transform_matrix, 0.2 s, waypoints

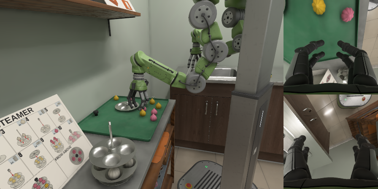R 410 -342 212, 0 0 -100, 0 100 0, 126, tips 18 -74 147, 18 74 147, -18 74 147, -18 -74 147. L 321 403 110, -3 16 -99, -98 -18 0, 33, tips 18 25 146, 18 -25 146, -18 -25 146, -18 25 146. Base. Camera -345 974 490, 70 -63 -33, -69 -73 -5
right matrix: -1.000 0.000 -0.001 0.410 0.000 1.000 0.000 -0.342 0.001 0.000 -1.000 0.212; gripper: 0.126; thumb: 0.018 -0.074 0.147; index: 0.018 0.074 0.147; middle: -0.018 0.074 0.147; ring: -0.018 -0.074 0.147
left matrix: 0.177 -0.984 -0.031 0.321 -0.971 -0.180 0.156 0.403 -0.159 0.003 -0.987 0.110; gripper: 0.033; thumb: 0.018 0.025 0.146; index: 0.018 -0.025 0.146; middle: -0.018 -0.025 0.146; ring: -0.018 0.025 0.146
base: 0.000 0.000 0.000

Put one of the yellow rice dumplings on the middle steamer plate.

right matrix: -1.000 0.000 0.000 0.410 0.000 1.000 0.001 -0.342 0.000 0.001 -1.000 0.212
left matrix: 0.092 -0.996 -0.011 0.351 -0.994 -0.093 0.065 0.355 -0.066 0.005 -0.998 0.094; gripper: 0.034; thumb: 0.018 0.024 0.146; middle: -0.018 -0.025 0.147; ring: -0.018 0.025 0.147
